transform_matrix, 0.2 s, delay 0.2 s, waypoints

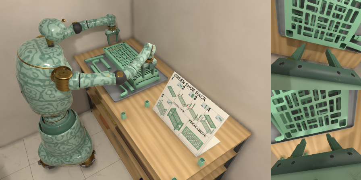R 674 -271 898, -1 0 -100, 100 -1 -1, 70. L 679 287 900, 1 0 -100, -100 0 -1, 70. Base. Camera -11 -1215 1825, 38 63 -68, 85 -53 -1
right matrix: 0.012 1.000 -0.006 0.674 1.000 -0.012 -0.004 -0.271 -0.004 -0.006 -1.000 0.898; gripper: 0.070
left matrix: 0.000 -1.000 0.005 0.679 -1.000 0.000 -0.004 0.287 0.004 -0.005 -1.000 0.900; gripper: 0.070
base: 0.000 0.000 0.000

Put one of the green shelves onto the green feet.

right matrix: 0.012 1.000 -0.005 0.673 1.000 -0.012 -0.004 -0.269 -0.004 -0.005 -1.000 0.865
left matrix: -0.008 -1.000 -0.001 0.679 -1.000 0.008 0.001 0.286 -0.001 0.001 -1.000 0.869
base: 0.000 0.001 0.000
